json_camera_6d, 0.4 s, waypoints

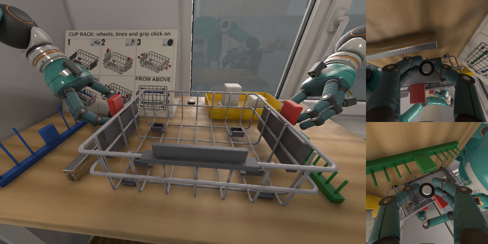R 253 -6 303, -66 75 -4, 12 5 -99, 25, tips 0 -23 145, 12 17 146, -12 21 147. L -186 -18 344, 62 71 34, 29 -61 74, 25, tips 0 23 145, 12 -17 146, -12 -22 147. Base. Head -16 31. Camera 230, 0 -86 -51
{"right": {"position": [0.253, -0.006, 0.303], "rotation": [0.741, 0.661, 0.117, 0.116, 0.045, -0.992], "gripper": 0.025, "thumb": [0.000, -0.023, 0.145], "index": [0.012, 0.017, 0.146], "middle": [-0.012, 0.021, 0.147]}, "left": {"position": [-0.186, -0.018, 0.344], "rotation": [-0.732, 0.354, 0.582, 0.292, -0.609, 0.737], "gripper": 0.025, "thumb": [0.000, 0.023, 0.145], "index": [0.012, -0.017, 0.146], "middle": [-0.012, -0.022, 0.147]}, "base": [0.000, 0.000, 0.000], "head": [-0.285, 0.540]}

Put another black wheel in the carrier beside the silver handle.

{"right": {"position": [0.245, 0.006, 0.310], "rotation": [0.741, 0.663, 0.105, 0.100, 0.046, -0.994], "gripper": 0.010, "thumb": [0.000, -0.021, 0.144], "index": [0.012, 0.017, 0.146], "middle": [-0.012, 0.017, 0.146]}, "left": {"position": [-0.175, -0.017, 0.346], "rotation": [-0.741, 0.363, 0.565, 0.267, -0.613, 0.744], "gripper": 0.011, "thumb": [0.000, 0.021, 0.144], "index": [0.012, -0.017, 0.146], "middle": [-0.012, -0.018, 0.145]}, "base": [0.000, 0.000, 0.000], "head": [-0.285, 0.540]}
